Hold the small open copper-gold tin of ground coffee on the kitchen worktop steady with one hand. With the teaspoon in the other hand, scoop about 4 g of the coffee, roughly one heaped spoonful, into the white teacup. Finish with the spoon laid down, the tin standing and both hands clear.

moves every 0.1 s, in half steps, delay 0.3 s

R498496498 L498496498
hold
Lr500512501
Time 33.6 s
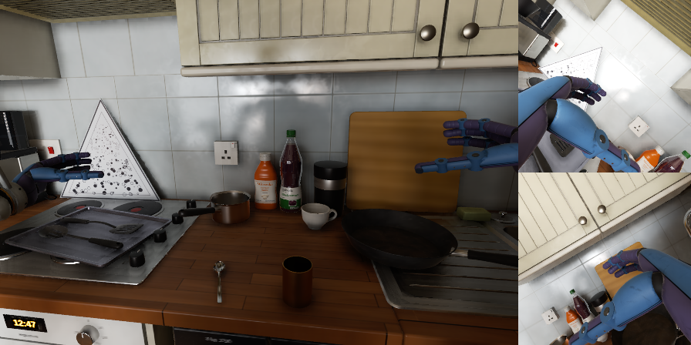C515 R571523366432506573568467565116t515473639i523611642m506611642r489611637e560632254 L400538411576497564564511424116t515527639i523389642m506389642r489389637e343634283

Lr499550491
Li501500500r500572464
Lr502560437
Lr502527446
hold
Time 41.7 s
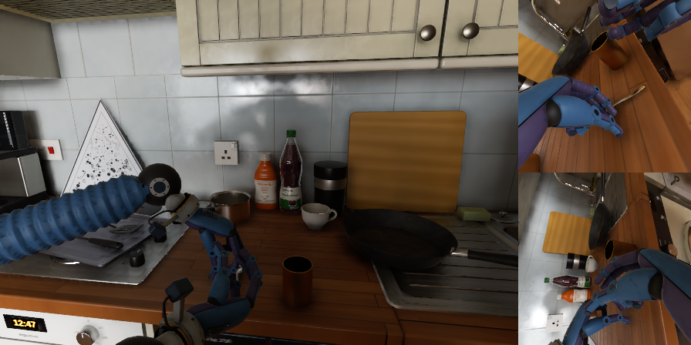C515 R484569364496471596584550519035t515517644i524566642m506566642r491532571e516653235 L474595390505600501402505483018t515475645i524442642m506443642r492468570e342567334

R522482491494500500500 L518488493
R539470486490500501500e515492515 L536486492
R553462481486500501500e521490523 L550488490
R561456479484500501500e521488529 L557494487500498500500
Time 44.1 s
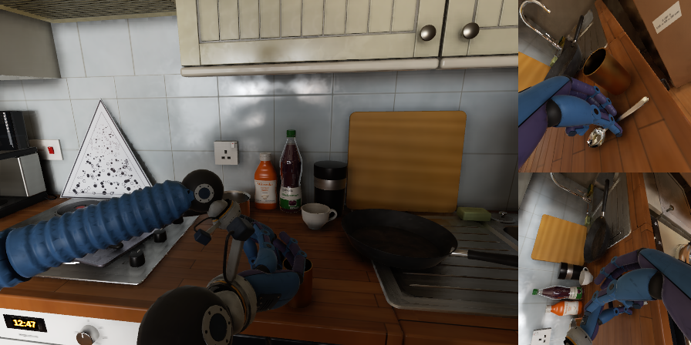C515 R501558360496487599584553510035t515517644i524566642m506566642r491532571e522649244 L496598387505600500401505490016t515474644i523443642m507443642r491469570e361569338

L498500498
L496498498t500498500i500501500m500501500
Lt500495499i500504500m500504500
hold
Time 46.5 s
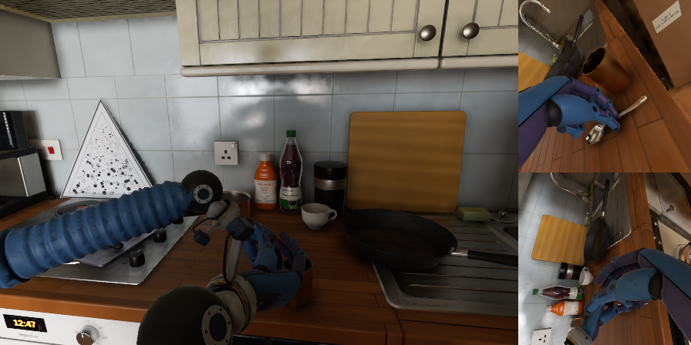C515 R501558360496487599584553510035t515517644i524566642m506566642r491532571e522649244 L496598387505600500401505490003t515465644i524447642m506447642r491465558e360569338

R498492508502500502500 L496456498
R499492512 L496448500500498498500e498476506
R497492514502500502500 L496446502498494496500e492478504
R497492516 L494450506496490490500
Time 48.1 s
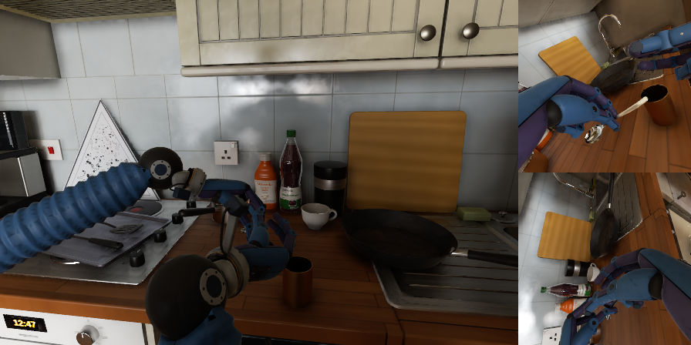C515 R499554372497482598583555512035t515517644i524566642m506566642r491532571e518646253 L492572394545589493420536452003t515465644i524447642m506447642r491465558e348574333

R499490514502500502500e497494512 L495474510489478477500
R499492516 L495472512489478475500
R499494516504500500500 L495474510489476475500
R499490514 L495474510489476475500
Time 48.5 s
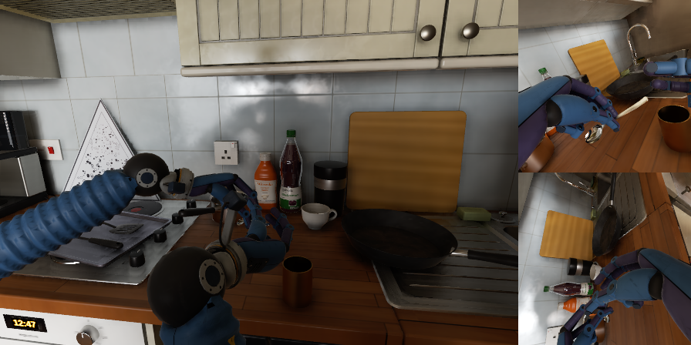C515 R498553376497481598582555513035t515517644i524566642m506566642r491532571e517645256 L491567397561579495438544436003t515465644i524447642m506447642r491465558e344580330

R499490514502500502500 L495474510489476475500
R499492516502502502500 L496474508489476477500e521552477
R497492514 L496474508489476477500e529554475
R499492512502500502500 L496476508491478478500e535556474
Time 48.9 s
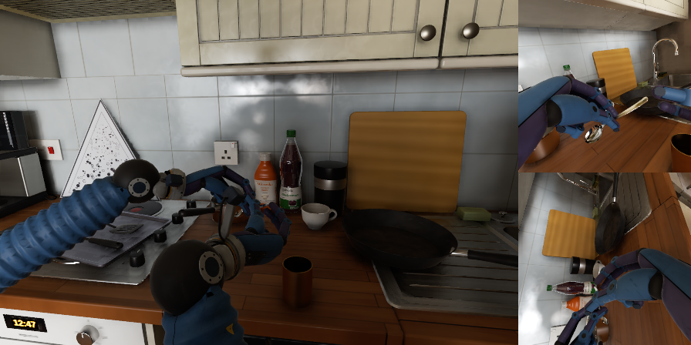C515 R497551379497479598582555514035t515517644i524566642m506566642r491532571e517643258 L490561400575566501459548423003t515465643i524447642m506447642r491465558e344588325

R501492510 L498478506493480480500e537552476
R500496508502500500500 L498486504495486486500e531538480
R500494504502500500500 L500490502498492492500e521524487
L502492500498496496500
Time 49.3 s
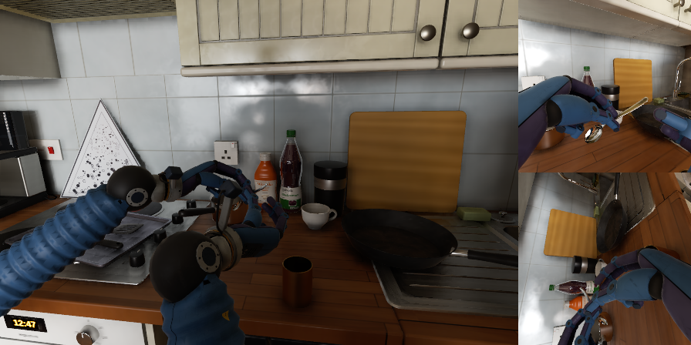C515 R497550383498478597582556514035t515517644i524566642m506566642r491531571e515642261 L489556403584553508479547414003t515465643i524447642m506447642r491465558e349599320

hold
hold
hold
hold
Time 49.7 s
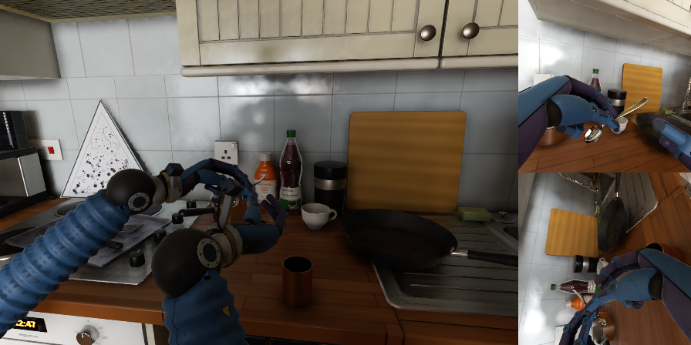C515 R496550384498476597581556515035t515517644i524566642m506566642r491532571e514642262 L489553405588546514491545411003t515465643i524447642m506447642r491465558e354605318

hold
L502496496
L504496496
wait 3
R504496506500500502500t500504500i500496500m500497500
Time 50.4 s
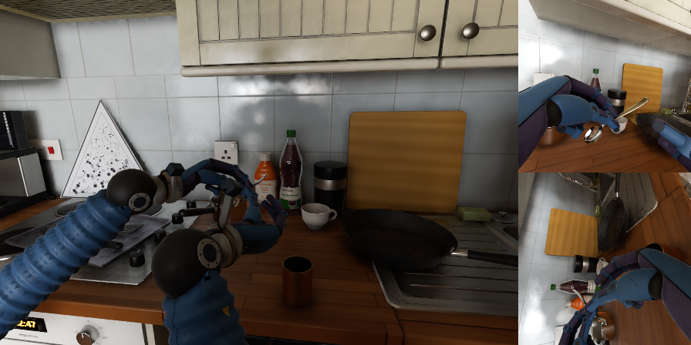C515 R496550384498477597581556515035t515517644i524566642m506566642r491532571e514642262 L489553404588546514491545411003t515465643i524447642m506447642r491465558e354605318

R507492516500498506500t500505500i500494500m500495500e501494512
R509490528501496510500t500505500i500494500e497488522
R510488538501496512500t500501500i500499500m501500500e491484526
R510488542501498510500t500505500i500497499m500498499r500500498e489484529
R508486536500498508500t499501500i500499500m500499500r501500500e493484526
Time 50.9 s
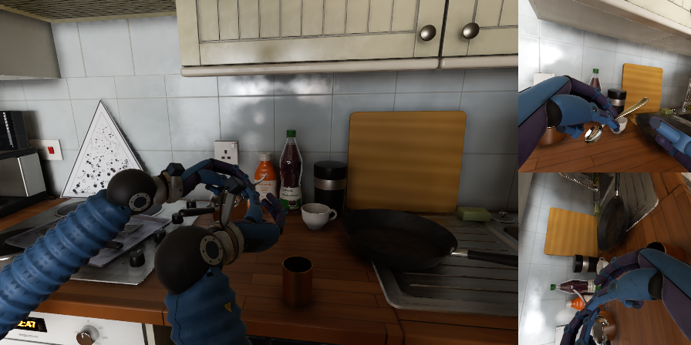C515 R497549386498476597580558515028t515520644i524563643m506563642r491532571e514641263 L489553404588546514491545411003t515465643i524447642m506447642r491465558e355605318

R504490530t500502500i500498500e497486522
R501490526t500506500i499497499m500497499r500500499
R501492518t500501500i500500499m500498500r499500500
R502494510t500499500i500501500
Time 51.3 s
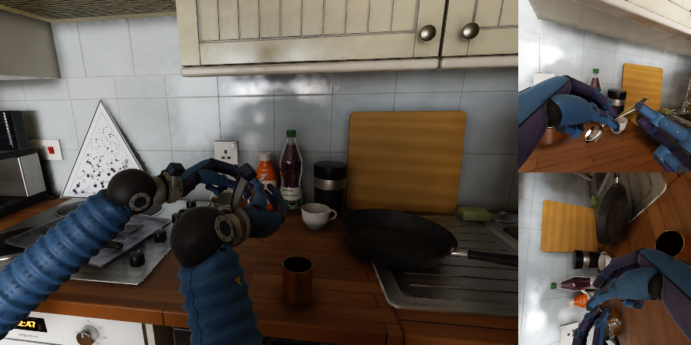C515 R498547395498476597575563517021t515524644i524559642m506560641r491532570e512638269 L489553405588546514491545411003t515465643i524447642m506447642r491465558e355605318

Rr500500501
hold
Rt500501500i500499500m500499500
Rt500505499i500496500m500495500
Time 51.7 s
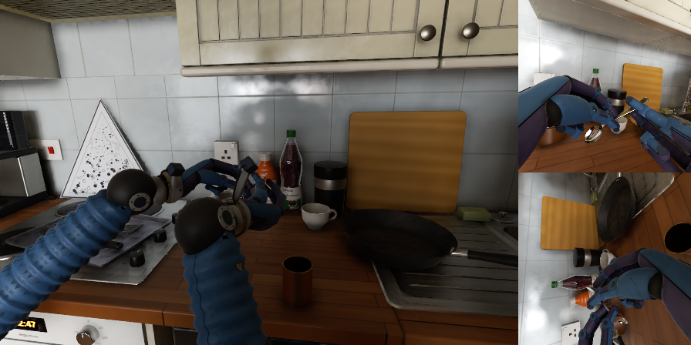C515 R498546400498476597575564517018t515526644i523558641m506559642r491531570e511635272 L489553404588546514491545411003t515465643i524447642m506447642r491465558e354605318

Ri500496500
Rt500505499i500496500m500495500
Rt500505499i500495500m500495500
Rt500505499m500495500
Rt500505499i500495500m500495500 Lt500492499r500499500
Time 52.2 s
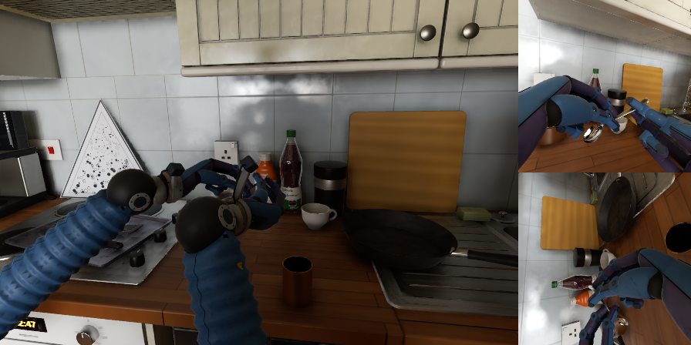C515 R498546400498476597575564517009t515531644i524555642m506554642r491532571e511635272 L489553404588546514491545411003t515465643i524447642m506447642r491465558e354605318

Rt499500500i500495500m500500499
Ri500495500
Rt500504500i499499499m500496498r500500499
Rt501510499m500494498r500500497
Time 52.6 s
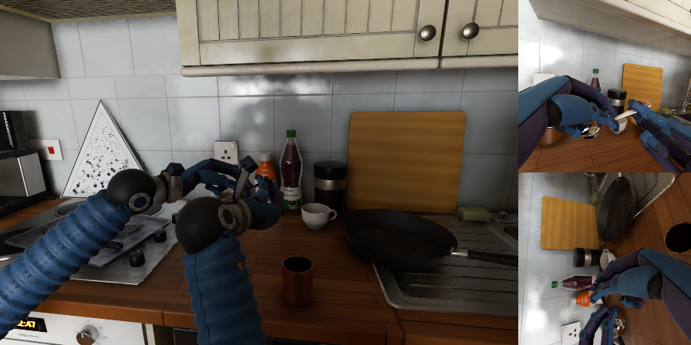C515 R498546400498476597575564517000t515537643i524550642m506551643r491532571e511635272 L489553404588546514491545411002t514464643i524447642m506448641r491465557e354605318

Rt502514498i499499498m500493498r500500496
Ri499497498r500500496
Rt501510499i499495498m499492497r500501496
Rt500507499r500501496 Lt502492500i499507498m500505499
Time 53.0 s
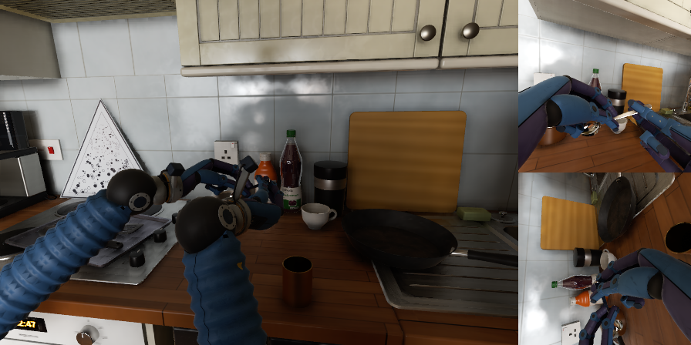C515 R498546400498476597575564517000t515537643i523549642m507551642r491532569e511635272 L489553404588546514491545411001t514464643i524447642m506448641r491464558e354605318

Rt501509499i499494498m499494497r500501497
Rm500494497r500501497
Rr500501497
Rr500501497
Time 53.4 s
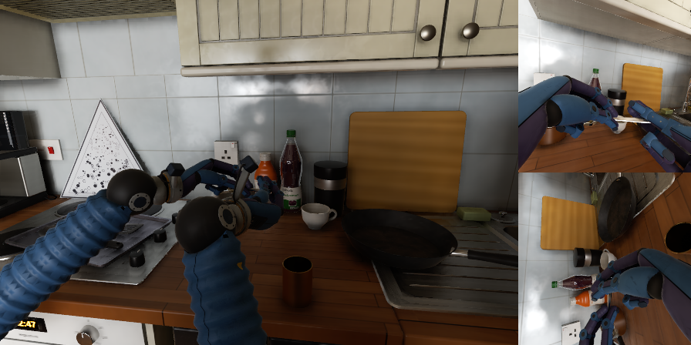C515 R498546400498476597575564517000t515541643i523549642m506548642r491532564e511635272 L489553404588546514491545411000t513462643i524447642m506450641r491464558e354605318

Rr500501497
Rt500506499i499496499m499496498r500501497 Lt503491499i498507498m500502499
Rt500502500i500498500m500497499r500501500
Rm500497499r500500503
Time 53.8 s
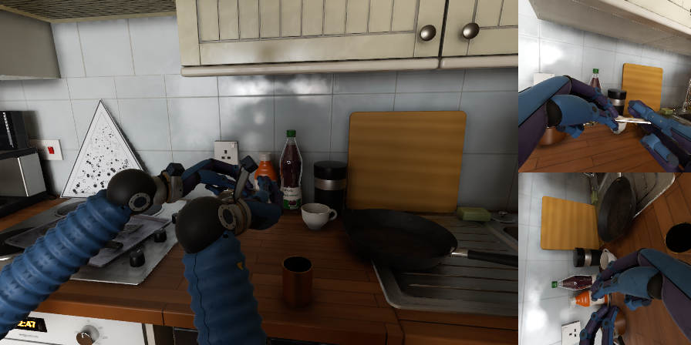C515 R498546400498476597575564517000t515540643i524549642m507548642r491534560e511635272 L489553404588546514491545411000t514463644i524448642m506451641r491464558e354605318

Rr500499504
Rt501503499m499498499r500499503
Rt500496501i500503500m499504500r500499504
Rt500485501i501511500m500513500r500498506
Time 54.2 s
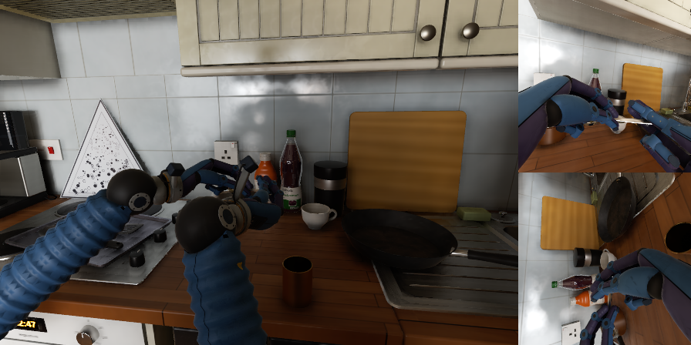C515 R498546400498476597575564517000t515539643i524549642m507548642r491535560e511635272 L489553404588546514491545411000t514463643i524448643m506451641r491464558e354605318

Rt500479501i501515500m500517500r500499507
Rt500483501i499513500r500499506
hold
Ri499503500
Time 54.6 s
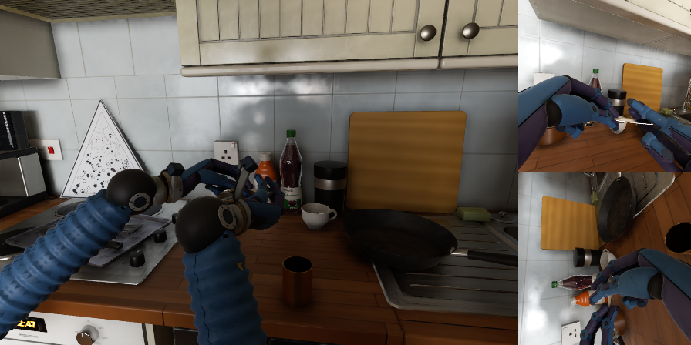C515 R498546400498476597575564517004t515534644i524553642m506553642r491533565e511635272 L489553404588546514491545411000t514463643i524448643m506451641r491464558e354605318

hold
hold
L502496496498500498500
R504498498500498498500 L502496496496498496500t503491499i498508496
R506498498498496498500 L504496494490496495500
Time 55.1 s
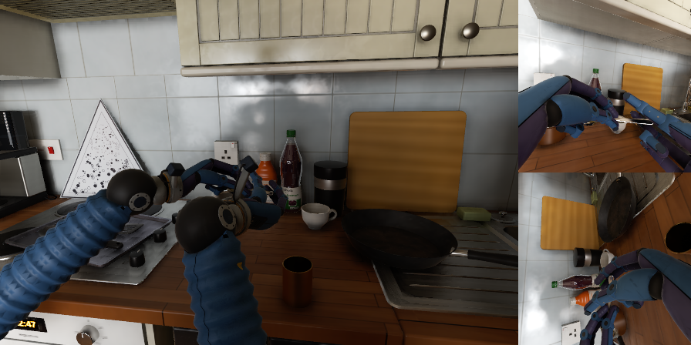C515 R498546400498476597575564517034t515517645i524566642m506565642r491532571e511635272 L489553404588546514491545411000t514463643i524448643m506451641r491464558e354605318

R508498496498496498500 L506496494486494491500
R510498494498494498500 L506496494481494489500
R510500494498492496500 L506496494479492487500
R510498494496492496500 L506494494477492487500
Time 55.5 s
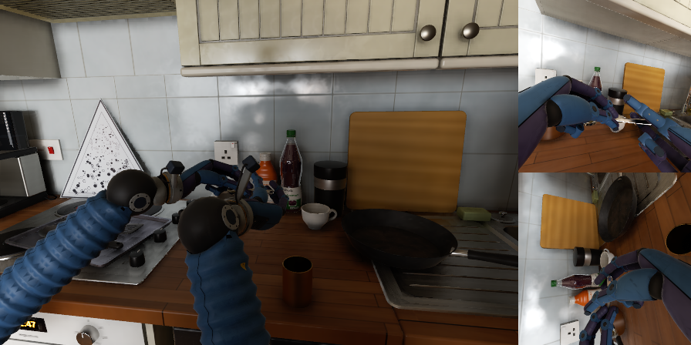C515 R499546400496477597575563518034t515517645i524566642m506566642r491532571e512635272 L489552404589543514494540409000t514463643i524449642m506451641r491464558e356607317

R510496492496492496500 L508496492475492485500
R511494489496492496500e530498498 L506494492473490483500
R511494487494492498500e530498498 L507496490473490483500
R511492485494490498500 L507496490473490485500e535520486
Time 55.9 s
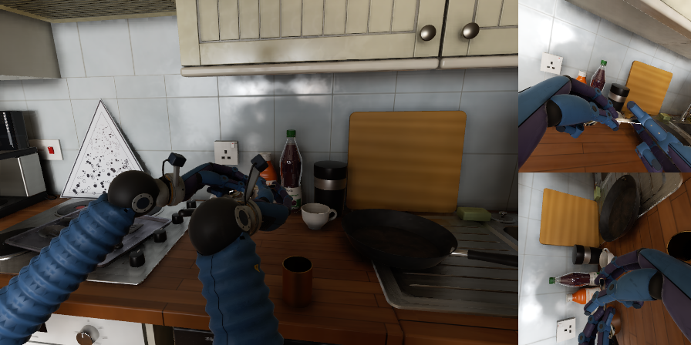C515 R500547399490480597576562521034t515517645i524566642m506566642r491532571e516636271 L490552403593536512503525403000t514463643i524449642m506451641r491464558e363612314

R509488486494490498500 L506494492475490485500e518506495
R509486484494492498500 L506494492475492485500e500496502
R505486484496494498500 L504496492477492485500e490492506
R505488486496494498500 L504494492479492487500e490492508
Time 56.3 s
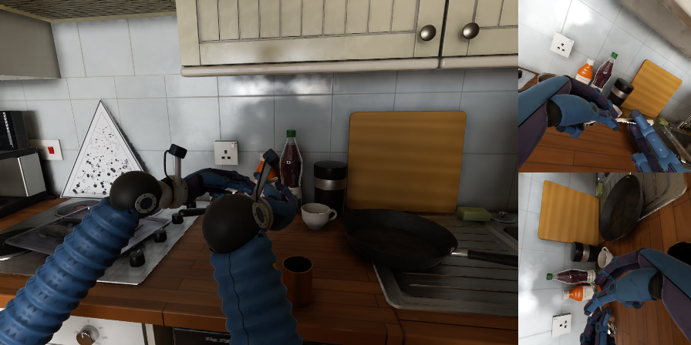C515 R502547397484483597576561523034t515517645i524566642m506566642r491532571e522635270 L492551402595528513511507401000t514463643i524449642m506451641r491464558e372618310

R505488488496494500500 L504496492479494489500e502498504
R505486488496494500500 L504494494484494491500e506498502
R503488490496496500500 L504494494488496493500t504491499e500498502
L502496496494498496500
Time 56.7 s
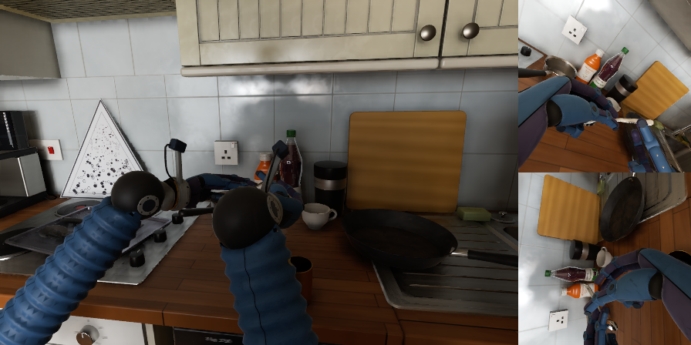C515 R503545394478488597575561525034t515517645i524566642m506566642r491532571e526634271 L493550400597518515517486402000t514463643i524449642m506451641r491464558e371617311

hold
hold
R500496498
hold
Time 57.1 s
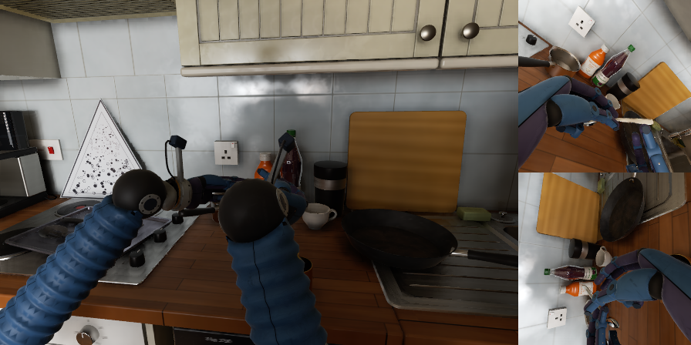C515 R504543393476490597574562525034t515517645i524566642m506566642r491532571e527633272 L494550400598515516519478404000t515463643i524448642m506451641r491464558e371617311

L500496496
L498496496
L498496498
hold
hold
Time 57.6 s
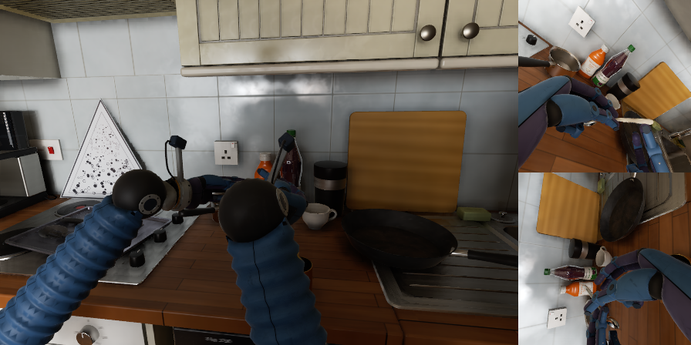C515 R504543393476490597574562525034t515517645i524566642m506566642r491532571e527633272 L494550400598515516519478404000t515463643i524448642m506451641r491464558e372617311

Rt500499500i500499500m500499500
R498496502498498504500t500503500i500496500m500496500
R500496506494498508500t500504500i500494500m500495500
R501496512491498514500i500494500m500495500
R501498516489498519500t500504500 L498496498
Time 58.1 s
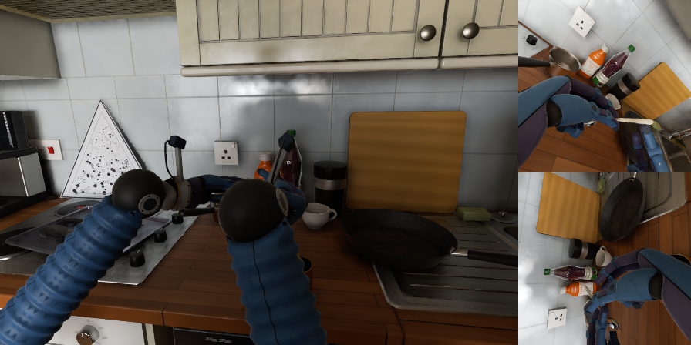C515 R504543393476490597574562525034t515517645i524565642m506565642r491532571e527633272 L493550400598515516519478404000t515463643i524448642m506451641r491464558e371617311

R499496518493498514500t500504500
R499496516496498508500t500501500m500499500
R499496512t500504500i500497499m500497499r500500498
R498496508498500502500t500501500i500500499m501500500r500499500
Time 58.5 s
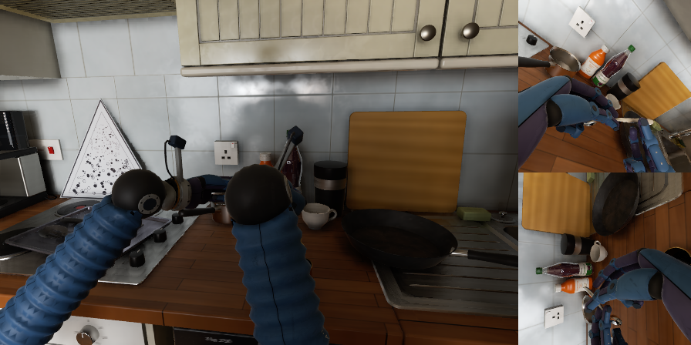C515 R504544396475494597566572522023t515522645i524559642m506559642r491532571e523631276 L493550400598515516519478404000t515463643i524448642m506451641r491464558e371617311

Ri500501500
Rr500500501
Lt502491500m500501500
Rt500502499i500497500m500496500
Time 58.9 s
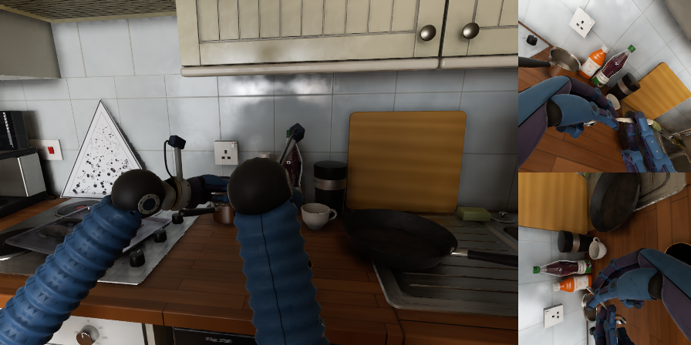C515 R504544399475495597564574521018t515524645i524558642m506558642r491531570e520630278 L493550400598515516519478404000t515463643i524448642m506451641r491464558e371617311

Rt500504499i500495500m500495500
Ri500495500m499494500
Rt500505500i500495500m500494500
Rt500505500i500495500m500495500
